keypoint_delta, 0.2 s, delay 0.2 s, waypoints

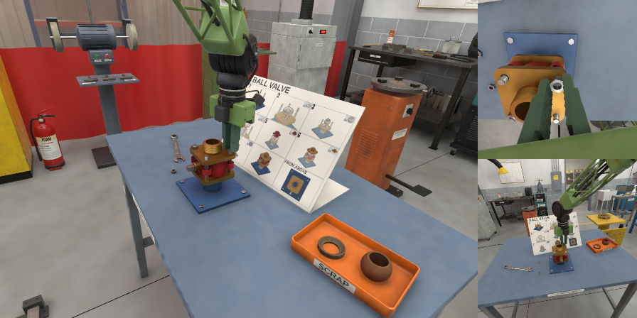R -7 330 650, 0 100 0, 74 0 -67, 16. Base. Camera 466, 2 48 88, 100 -5 0

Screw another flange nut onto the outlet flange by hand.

R500504500503500497497500503 B500500500
